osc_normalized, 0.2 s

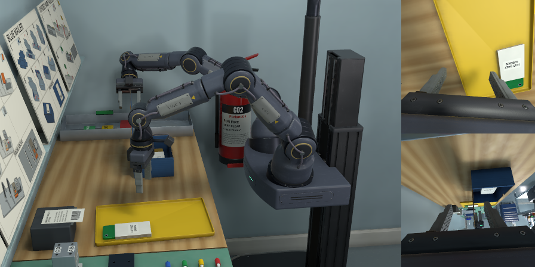R 608 -334 950, 3 77 -63, -100 3 -2, 62. L 569 244 885, -1 0 -100, 31 95 0, 84. Base. Camera 585 1734 1641, -12 -92 -37, -99 13 0

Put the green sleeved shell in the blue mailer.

[0.000, 0.000, 0.000, 0.000, 0.000, 0.000, -0.12, 0.105, 0.258, -0.070, 0.003, 0.002, 0.184, -0.53, 0.000, 0.000, 0.000]
